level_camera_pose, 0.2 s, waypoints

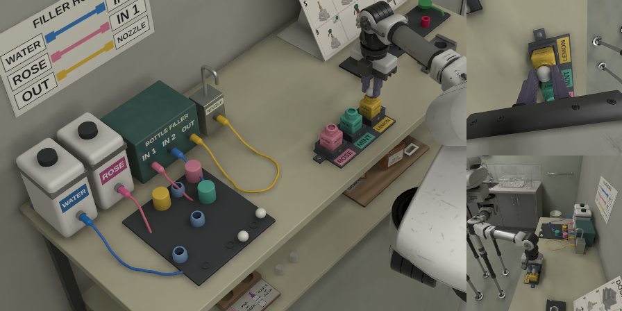R 264 1327 1503, 0 100 0, 71 0 -70, 23. Base. Camera 1426, -5 72 70, 100 7 0
R566832626500600500571500430023 B500500500

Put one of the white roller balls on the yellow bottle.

R566833626500600500571500430016
